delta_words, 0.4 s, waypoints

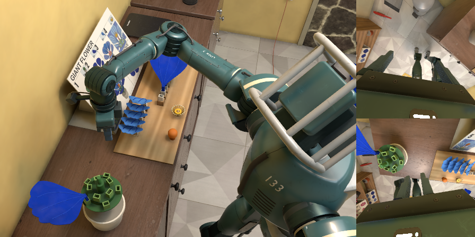R -157 925 692, 1 100 -1, -13 1 99, 26. L 13 945 219, 0 100 0, -21 0 98, 110. Base. Camera 1242, 4 78 63, 100 -5 0

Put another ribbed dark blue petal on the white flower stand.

R right 42 down 4 away 112 cw 31 tipright 1 L up 1 tipaway 0 B500500500
